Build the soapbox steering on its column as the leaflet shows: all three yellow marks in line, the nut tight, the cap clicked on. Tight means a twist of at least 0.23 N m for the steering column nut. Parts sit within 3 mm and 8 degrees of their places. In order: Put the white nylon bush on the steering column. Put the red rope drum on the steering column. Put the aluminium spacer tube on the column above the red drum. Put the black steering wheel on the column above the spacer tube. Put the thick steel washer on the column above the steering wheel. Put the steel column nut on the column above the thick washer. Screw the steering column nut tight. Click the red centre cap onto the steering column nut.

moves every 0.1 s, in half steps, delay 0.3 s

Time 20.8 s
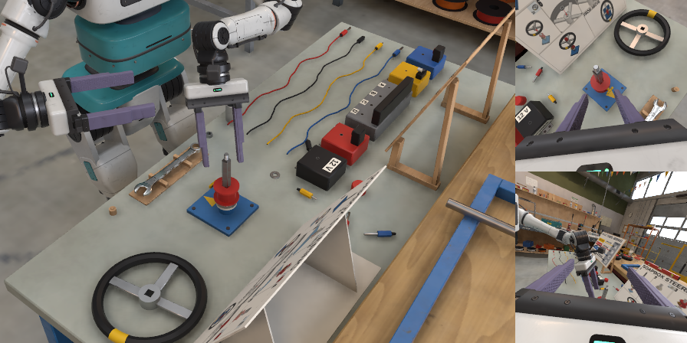C544 R452672482591507542542488410128e355711504 L488724498509588454402501482050e522683589

L501508598504536500500
L503508598504536500500
L501508598504536502500
L501508600504536500500
L501508600504534500500
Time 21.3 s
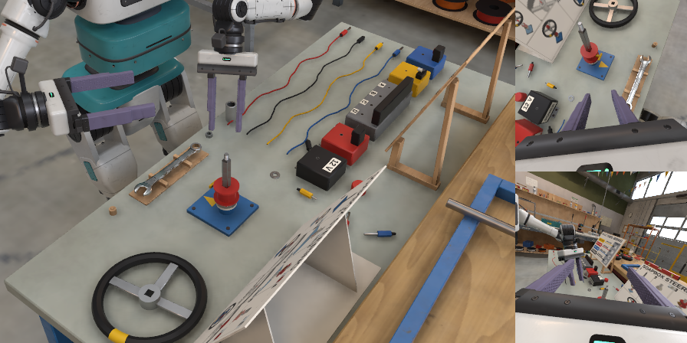C544 R452672482591507542542488410128e355711504 L488724522497589455401502511050e534686607

L501508598504534500500
L501510598504536500500
L501520588504534500500
L500534568504530502500
L499540546504524502500
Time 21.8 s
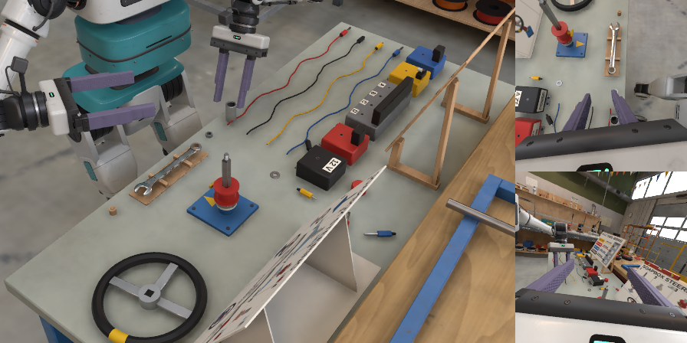C544 R452672482591507542542488410128e355711504 L489726549483590460409501542050e542687632

L499536528502516500500
L500526514502510500500
hold
hold
hold
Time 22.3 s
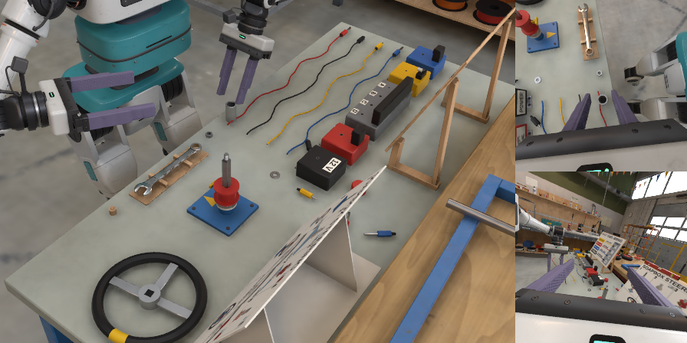C544 R452672482591507542542488410128e355711504 L489735564474591467422500562050e542688651

L500508500500500500494
L500518500
L502530500
L500536502500500500504
L500532502
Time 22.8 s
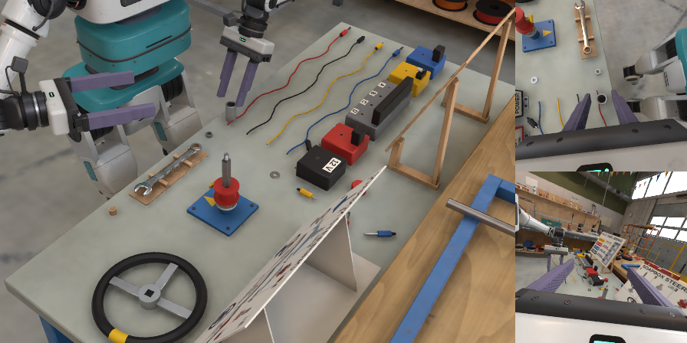C544 R452672482591507542542488410128e355711504 L489737564473591467422500562050e542689651

L500522500
hold
L500504500
L500502500500500498460
L500500500500500500460
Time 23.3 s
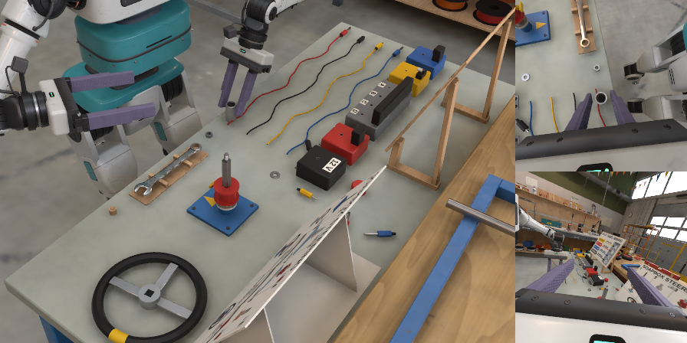C544 R452672482591507542542488410128e355711504 L489744564473591467422499562044e540692653

L500498500500500500460
hold
L500500500500500500465
hold
hold
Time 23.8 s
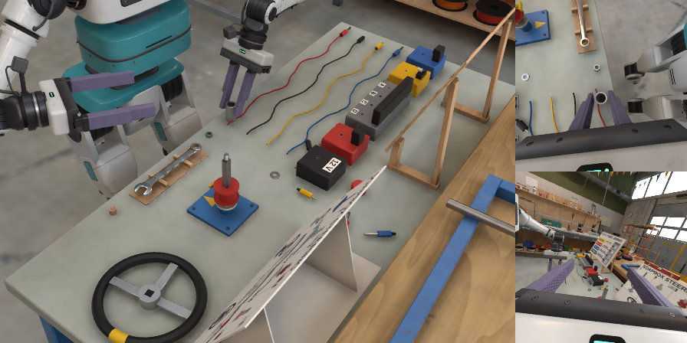C544 R452672482591507542542488410128e355711504 L489744564474591467422500562027e540692653

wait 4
R502512490500502506460 L502484496500498500500
R505526476500506512460 L502462488500494500500
R507544456497510520460 L503438472500490500500
R510562440497512528500 L505420456500486500500
R512572432497514532460 L506420436500484500500
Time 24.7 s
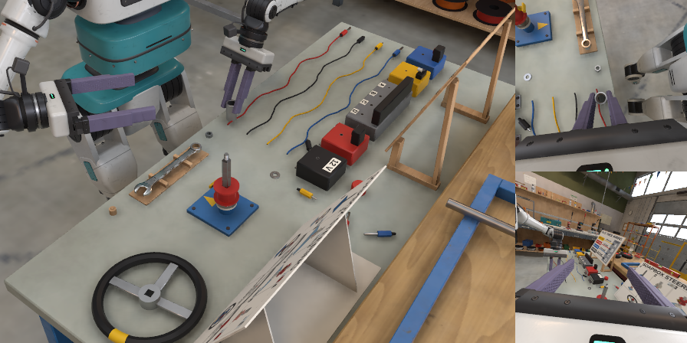C544 R452674481591510541542489410128e355711503 L489742563474591467421500561026e541691652

R512572430495516532467 L505430420500484500500
R510572430495518534500 L503442408500484500500
R508572432497518534500 L501452402498486500500
R508572430497516532500 L499458400498486500500
R508572430495516532500 L501458400498484498500
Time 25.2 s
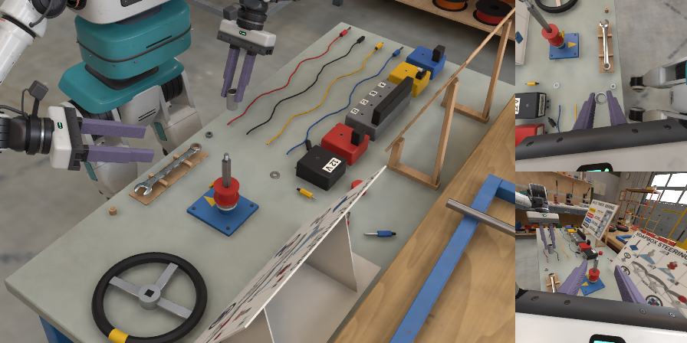C544 R455692464589535529532496405065e353702497 L491722547479591464413499550026e543686634

R508572430495518534500 L501458400498484498500
R508570432495518534500 L501458400498484500500
R508570432495516534500 L501460400496484500500
R506570432495516534500 L501460398496486498500
R506570434495516532500 L503458398498486498500
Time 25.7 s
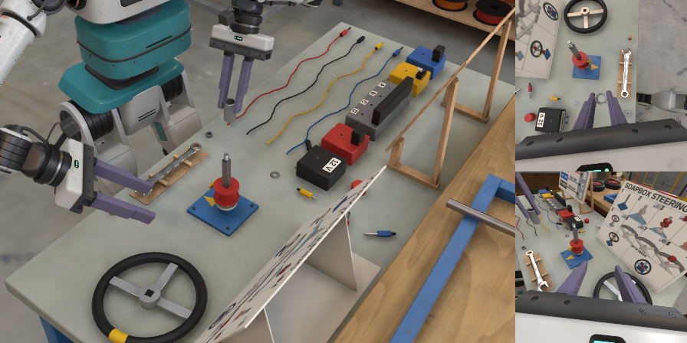C544 R457712445577563515518502402065e359694490 L490710519484591462407499537026e537678607

R506570436495516532500 L503458398498484500500
R506568446497516530500 L501464400496484500500
R503564460497514528500 L503474408496484500500
R501552474495510522500 L504500438498488498500
R502536486496508514500 L503522472498490498500
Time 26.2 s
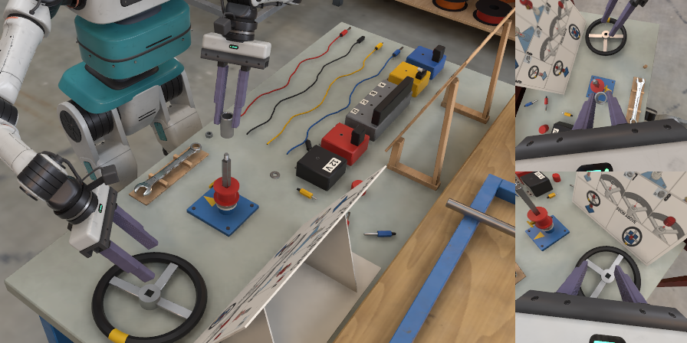C544 R458731426555584503503502400065e375691483 L490699492490591460403499523026e523665586

R502518494 L504520492
L504508498
hold
R500500500
R502502500500500500494 L500502500
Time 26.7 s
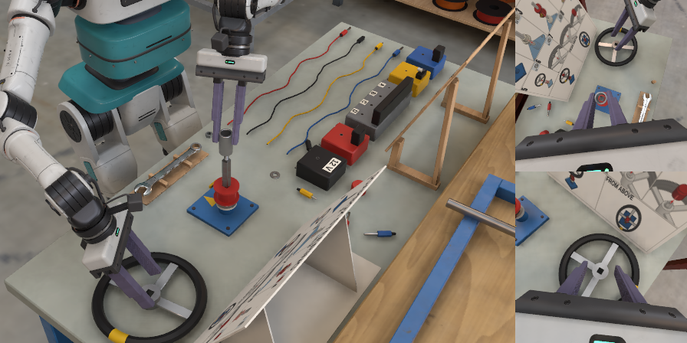C544 R458741421542591498495500400065e385690482 L490700480494591459401500515026e513661578

R502508500500496500500 L500512500
R502514500500494500500 L500522500
R502518500500494500504 L502530500
R500518500500494500500 L500538500
R500512500 L500554500
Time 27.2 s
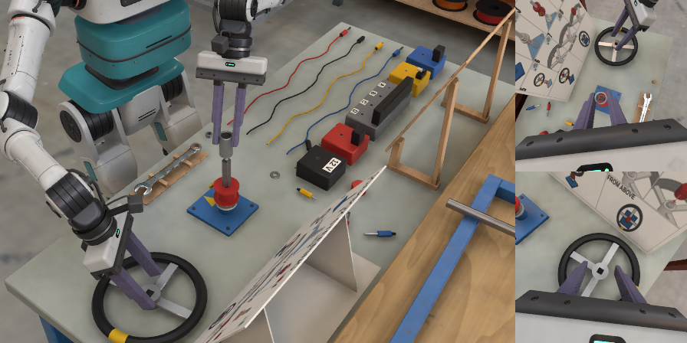C544 R459743421542591499497500400064e385690482 L490702480494591459401500515026e513662578

L500568500
L500566500
L500556500
L500538500
L500520500
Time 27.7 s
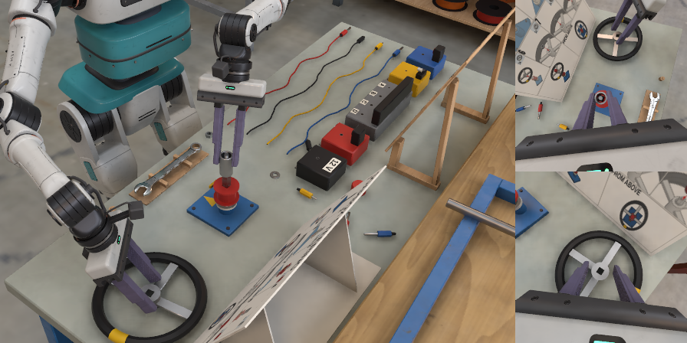C544 R459746421543591500501500400059e387690482 L490716480494591459401500515026e514669579

L500506500
hold
R500500500500500500460 L500500500500500500518
R500500500500500500460
R500500500500500500460
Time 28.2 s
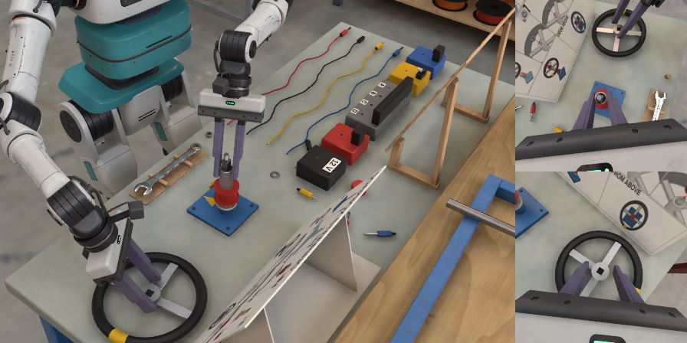C544 R459746421542591500500500400059e387690482 L490723480494591459401500515026e514674580

R500500500500500500460
R500500500500500500490
R500500500500500500490
R500500500500500500490
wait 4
R502486500500504500500 L502486508
R502470502500512500500 L503466518
R506442504500522500500e484498499 L509442536500496500500
